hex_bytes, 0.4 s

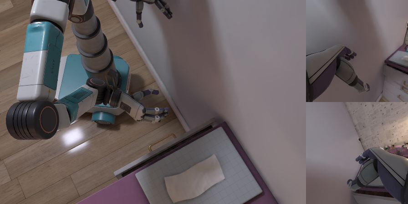R 23 1104 381, 89 33 30, 39 -25 -89, 67, tips 15 7 122, 21 88 123, 4 88 123, -12 88 120, -28 91 104. L 6 1132 715, 33 77 -55, -94 32 -12, 93, tips 15 10 122, 21 -103 119, 4 -105 123, -13 -106 119, -28 -102 98. Camera 2108, 0 95 33, 100 0 0

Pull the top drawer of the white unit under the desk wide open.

79B6AE900AE19E47BA90E8028438017FF7558068017548018017538017FF783820800800800800800800000800800800800800800800800800800800800800800800
